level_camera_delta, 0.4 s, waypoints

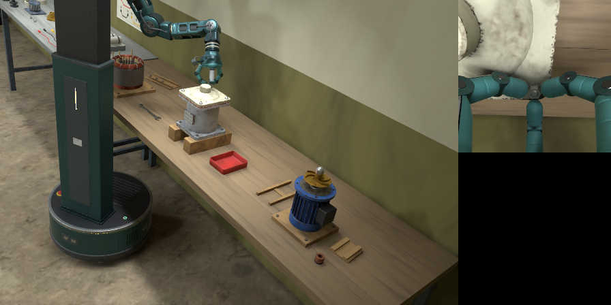R 13 761 1836, 0 100 0, -18 0 98, 17, tips 0 -17 137, 14 8 137, -15 9 137. Base. Camera 986, 7 51 86, 99 -13 0

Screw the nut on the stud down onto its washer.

R500500500500500500493t500504500i496497500m503498500 B500500500
